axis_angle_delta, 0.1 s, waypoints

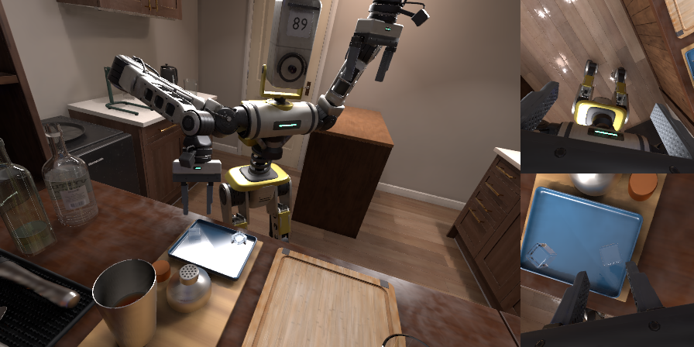R 317 -387 1072, 33 -11 -94, -31 -95 0, 44. L 338 50 1403, 0 0 -100, 0 -100 0, 110. Base. Camera 806 -524 1465, -74 46 -48, 47 87 11

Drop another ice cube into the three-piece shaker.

right position: 0.8 -0.7 -2.1; rotation: 0.44 0.88 0.16 0.1
left position: 0.0 0.0 0.0
base: 0.0 0.0 0.0
